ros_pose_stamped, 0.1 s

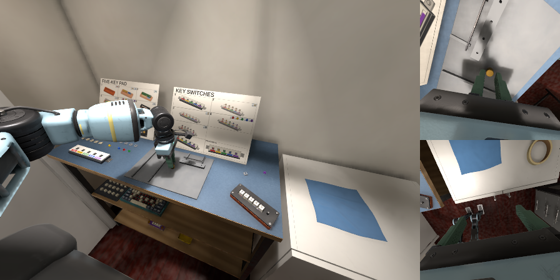R 415 -377 200, 0 0 -100, 0 -100 0, 110. L 542 315 39, 0 0 -100, -97 -26 0, 22. Base. Camera 194 28 471, 76 25 -60, 32 -95 0
right_pose: {position: {x: 0.4145, y: -0.3775, z: 0.2005}, orientation: {x: 1.000, y: 0.000, z: 0.000, w: 0.000}}
right_gripper: {position: 0.1100}
left_pose: {position: {x: 0.5416, y: 0.3154, z: 0.0391}, orientation: {x: -0.793, y: 0.609, z: -0.002, w: 0.000}}
left_gripper: {position: 0.0220}
base: {forward: 0.0000, left: 0.0000, turn_left: 0.000}

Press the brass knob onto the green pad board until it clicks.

right_pose: {position: {x: 0.4146, y: -0.3775, z: 0.2004}, orientation: {x: 1.000, y: 0.000, z: 0.000, w: 0.000}}
left_pose: {position: {x: 0.5422, y: 0.3157, z: 0.0351}, orientation: {x: -0.793, y: 0.609, z: -0.002, w: 0.000}}
left_gripper: {position: 0.0239}
base: {forward: -0.0001, left: 0.0001, turn_left: 0.000}
